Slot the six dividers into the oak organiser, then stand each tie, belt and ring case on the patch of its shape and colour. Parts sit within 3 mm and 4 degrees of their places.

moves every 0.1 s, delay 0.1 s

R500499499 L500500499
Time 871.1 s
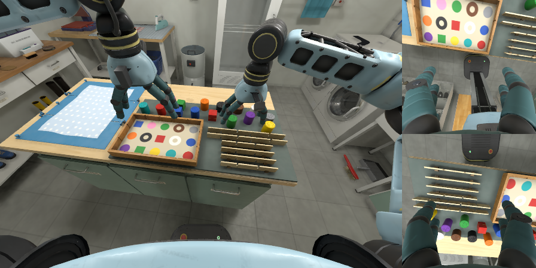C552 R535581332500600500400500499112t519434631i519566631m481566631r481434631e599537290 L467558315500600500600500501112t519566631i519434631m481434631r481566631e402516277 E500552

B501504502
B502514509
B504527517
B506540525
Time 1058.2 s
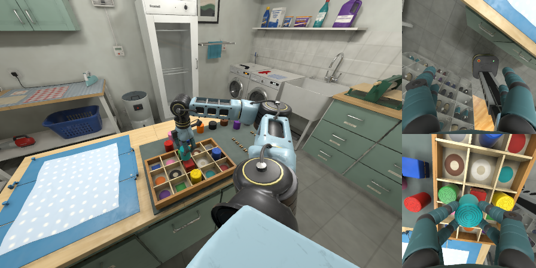C538 R488611359499600501561502421030t519476630i519523630m481524631r481475630e563555340 L393562212500600500553500585112t519566631i519434631m481434631r481566631e413535143 E443538

R568507471e556479454
R559510474e546482455
R545515480e533488464
R533517485e522489473
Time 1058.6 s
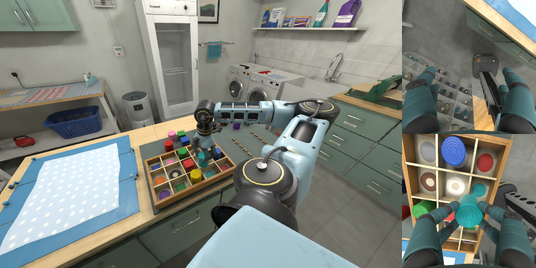C538 R507614351499600501561501421030t519476630i519523630m481524631r481475630e579549327 L393562212500600500553500585112t519566631i519434631m481434631r481566631e412535144 E443538

R519514491e512496485
R510508495e505497493
Rt500505499i500492498m500491498r500508498
hold
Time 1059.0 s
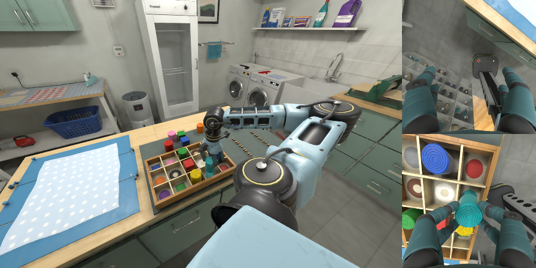C538 R512617349500600500561500421031t519476630i519523630m481524631r481475630e582548323 L393562212500600500553500585112t519566631i519434631m481434631r481566631e412535144 E443538

hold
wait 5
R500500500
hold
hold
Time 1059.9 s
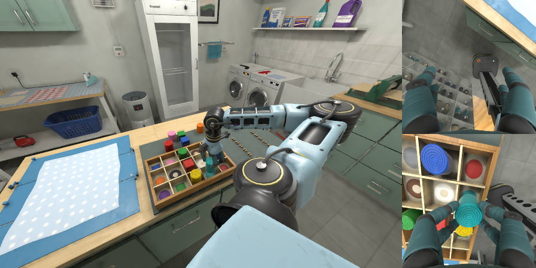C538 R512617349500600500561500421031t519476630i519523631m481524631r481475630e582548323 L393562212500600500553500585112t519566631i519434631m481434631r481566631e413535144 E443538

hold
R501499499
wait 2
R501505499
R501511498
R501518498
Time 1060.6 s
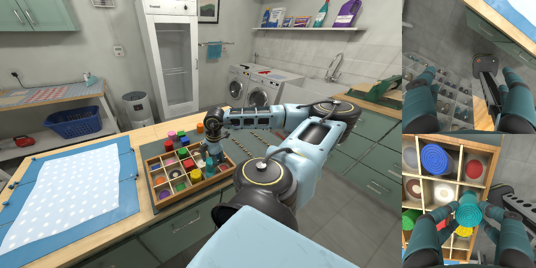C538 R512619349500600500561500421031t519476630i519523631m481524631r481475630e582548323 L393562212500600500553500585112t519566631i519434631m481434631r481566631e412535144 E443538

R501521498
R501522499
R501519499t499506498i501490497m501489496r501510497
R501516499t499507498i501488497m501487496r501512497
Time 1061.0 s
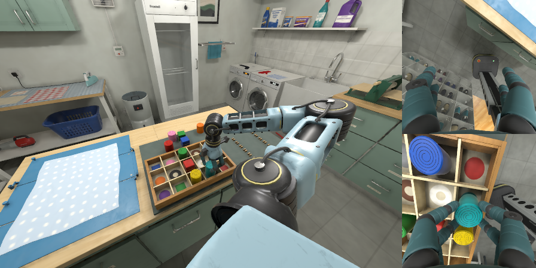C538 R512625349500600500561500421031t519476630i519523631m481524631r481475630e581548325 L393562212500600500553500585112t519566631i519434631m481434631r481566631e413535144 E443538

R501512499t499509497i501486495m501485495r501514496
Rt500506498i501491497m501490497r501510497
Ri501490497m501489497r501510497
Ri501490497r501511497
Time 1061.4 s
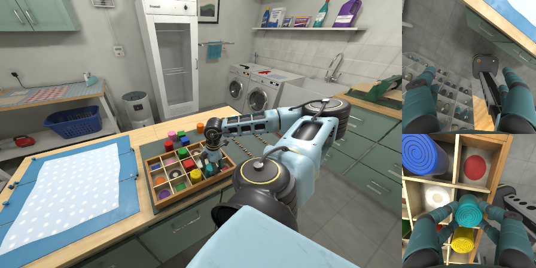C538 R512629349500600500561500421031t519476630i519523630m481524631r481475630e580548325 L393562212500600500553500585112t519566631i519434631m481434631r481566631e413535144 E443538

Rt499507498i501488497m501487496r501512497
Ri501488497m501487496r501513497
Ri501487497m501487496r501513497
Rt500506499i501491498m501490498r501510498
Rt500502499i500497499m500497499r500503499
Rt500499500i500501500m500501500r500499500
Rt500497500i500503500m500503500r500497500
Rt500495500i500505500m500505500r500495500
Rt500491501i500510500m500510500r500491500
Rt500491501i500510500m500509500r500491500
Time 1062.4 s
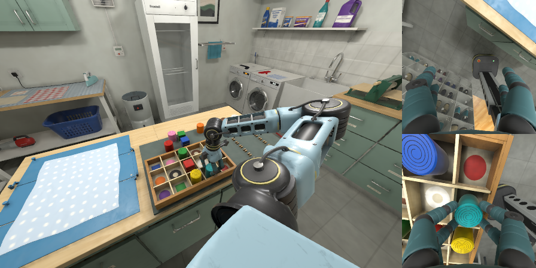C538 R512629349500600500561500421038t519472630i519527631m481527631r481471630e580548325 L393562212500600500553500585112t519566631i519434631m481434631r481566631e413535144 E443538

Rt500495500i500506500m500506500r500495500
Rt500499500m500502500r500499500
hold
R500498499
R499490500
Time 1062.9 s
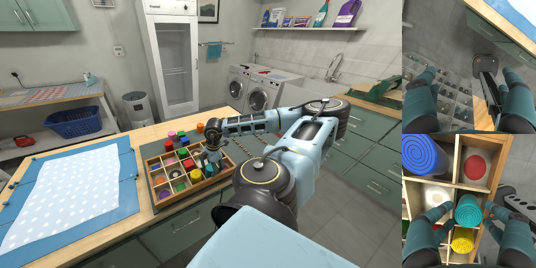C538 R512629349500600500561500421052t519466631i519534631m481534631r481466631e580548325 L393562212500600500553500585112t519566631i519434631m481434631r481566631e413535144 E443538

R496481503
R487472510
R476468518
R461470529
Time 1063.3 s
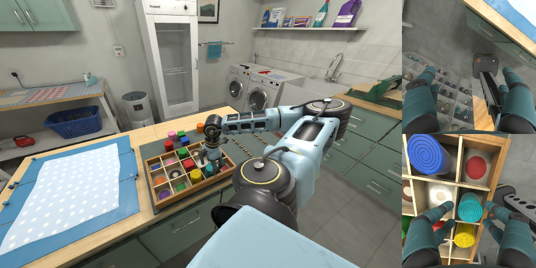C538 R510623351500600500561500421051t519466631i519534631m481534631r481466631e579548327 L393562212500600500553500585112t519566631i519434631m481434631r481566631e412535144 E443538

R449475538
R439483545
R434489549
R431495550
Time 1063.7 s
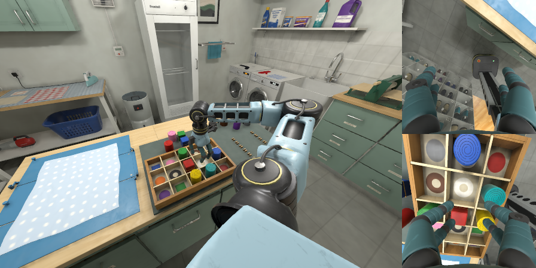C538 R494615362500600499561499421051t519466631i519534631m481534631r481466631e564555340 L393563212500600500553500585112t519566631i519434631m481434631r481566631e413535144 E443538

R430498550
R431502550e420520524
R432505549e417515516
R439510545e421511508
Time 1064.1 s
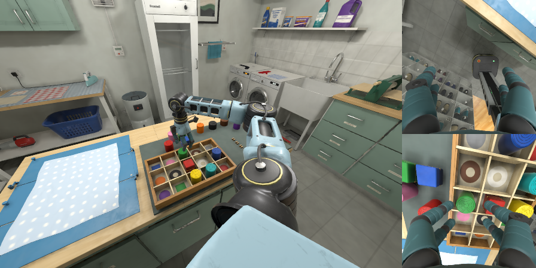C538 R473615378500600498561498421051t519466631i519534631m481534631r481466631e540563348 L393562212500600500553500585112t519566631i519434631m481434631r481566631e413535143 E443538

R447514539e427509501
R461520529e442508497
R474523520
R486518511
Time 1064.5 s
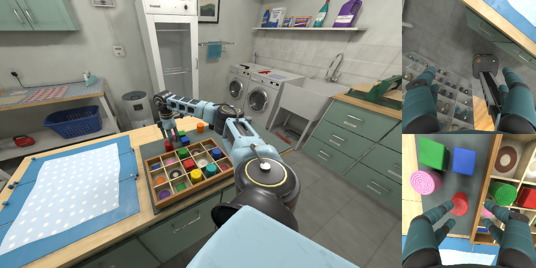C538 R457620390500600498561498421051t519466631i519534631m481534631r481466631e520565348 L393562212500600500553500585112t519566631i519434631m481434631r481566631e413535143 E443538

hold
hold
hold
hold
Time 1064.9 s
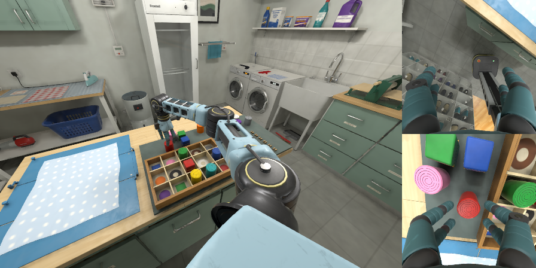C538 R454623392500600500561500421051t519466631i519534631m481534631r481466631e517566348 L393562212500600500553500585112t519566631i519434631m481434631r481566631e413535143 E443538

hold
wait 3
R501505500
R500510500
R500514500
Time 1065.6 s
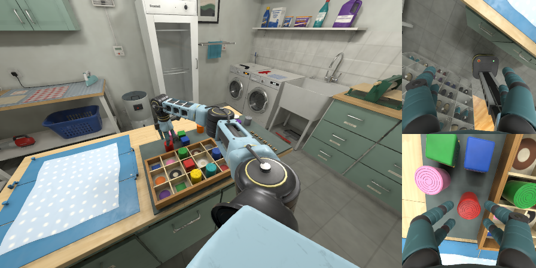C538 R454624392500600500561500421051t519466631i519534631m481534631r481466631e517566348 L393562212500600500553500585112t519566631i519434631m481434631r481566631e413535143 E443538

R500514499
R501513499
R501510499
R501506499
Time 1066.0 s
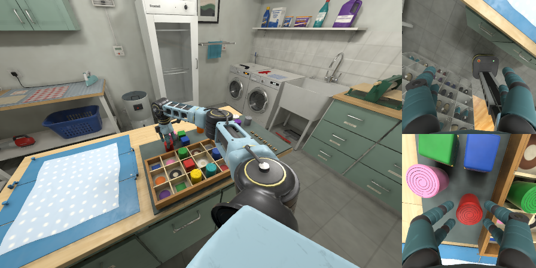C538 R454629392500600500561500421051t519466631i519534631m481534631r481466631e516568347 L393562212500600500553500585112t519566631i519434631m481434631r481566631e413535143 E443538

hold
hold
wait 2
Rt500510500i500490500m500490500r500510500
Rt500507499i500489499m500489499r500511499
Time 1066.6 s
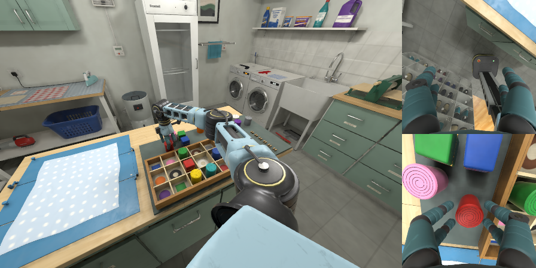C538 R454630392500600500561500421051t519466631i519534631m481534631r481466631e516568347 L393562212500600500553500585112t519566631i519434631m481434631r481566631e413535143 E443538

Rt500503500i500496500m500496500r500504500
Rt500504500i500496500m500496500r500504500
Rt500508499i500489498m500488498r500512498
Rt500519494i500472490m500472490r500528490
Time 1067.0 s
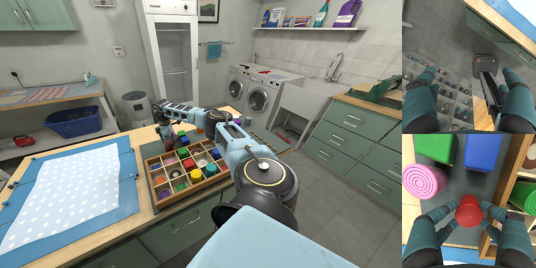C538 R454630392500600500561500421036t519474631i519526631m481527631r481473631e516568347 L393562212500600500553500585112t519566631i519434631m481434631r481566631e413535143 E443538

Rt500520493i500469487m500468487r500532487
Rt499511496i500480493m500479492r500522492
R500496499t499508498i500484495m500483495r500517495
R500489499t499506499i500487496m500486496r500515496
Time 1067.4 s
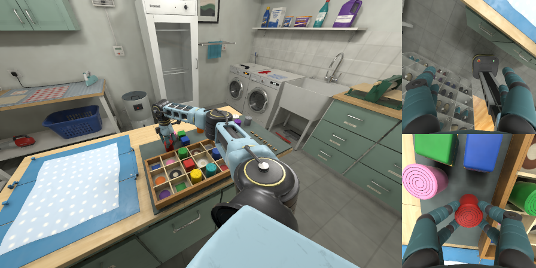C538 R454630392500600500561500421029t519477630i519523630m481524630r481476630e516568347 L393562212500600500553500585112t519566631i519434631m481434631r481566631e413535143 E443538

R500479499i500488497m500487496r500514496
R501470499t499506499i500489497m500488496r500514496
R503461498i500490497r500513496
R506455497t500505499i500490497m500489497
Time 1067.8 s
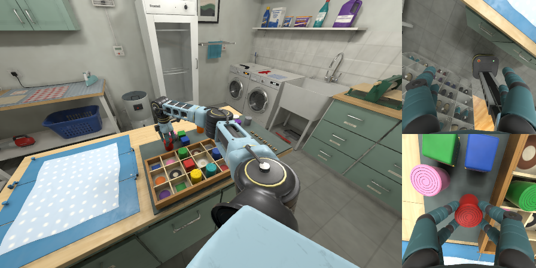C538 R454624392500600500561500421030t519477630i519523630m481524631r481475631e517565348 L393562212500600500553500585112t519566631i519434631m481434631r481566631e413535143 E443538

R516452492
R530455486t500506498i500489497m500487496r500514496
R546462479t499508498i500487496m500486496r500516495
R560471473m500485496
